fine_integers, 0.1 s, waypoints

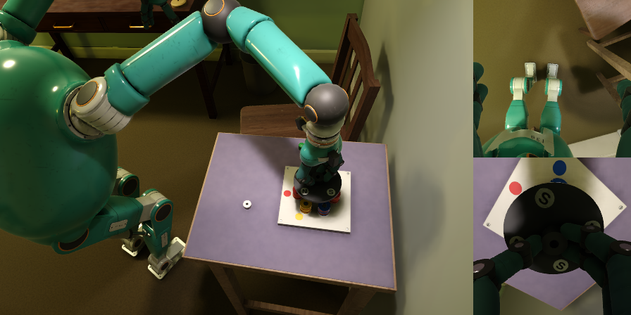R 270 -682 108, 1 1 -100, 92 -40 1, 16, tips 0 -17 145, 12 16 146, -12 16 146. L 432 -77 208, 0 0 -100, 0 -100 0, 126, tips 0 75 145, 12 -74 147, -12 -74 147. Base. Camera -117 -849 768, 41 43 -80, 59 -79 -13
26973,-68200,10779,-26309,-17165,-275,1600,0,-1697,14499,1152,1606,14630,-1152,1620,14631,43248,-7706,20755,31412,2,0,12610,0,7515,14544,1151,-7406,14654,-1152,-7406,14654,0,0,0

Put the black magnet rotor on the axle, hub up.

26984,-68189,8833,-26322,-17178,-62,166,0,-125,13772,1152,378,14173,-1151,332,14112,43247,-7689,20759,31411,4,0,12610,0,7515,14544,1152,-7406,14654,-1152,-7406,14654,-37,-34,2
